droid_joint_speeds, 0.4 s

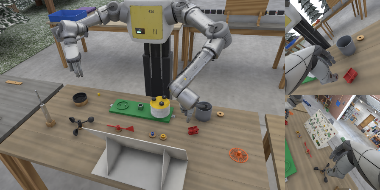R joints 51 62 -38 123 64 -76 35, 625 -216 322, 0 0 -100, 86 50 0, 33, tips 15 26 134, 25 75 135, 7 75 135, -11 44 71. L joints 75 54 -97 75 123 -89 -140, 581 361 95, -1 0 -100, 98 22 -1, 35, tips 14 -25 134, 26 -77 135, 7 -77 135, -11 -44 71. Torso joints 797. Base. Camera 1404 446 847, -75 -30 -59, -33 94 -7

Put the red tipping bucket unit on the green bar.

[0.00, 0.00, 0.00, 0.00, 0.00, 0.00, 0.00, 0.68, 0.000, 0.000, 0.000, 0.000, 0.000, 0.000, 0.000, 0.000, 0.000, 0.000, 0.000, 0.000, -0.14, 0.02, 0.09, -0.36, 0.17, 0.06, 0.15, 0.66, 0.000, 0.000, 0.000, 0.000, 0.000, 0.000, 0.000, 0.000, 0.000, 0.000, 0.000, 0.000, 0.002, 0.000, 0.000, 0.000]
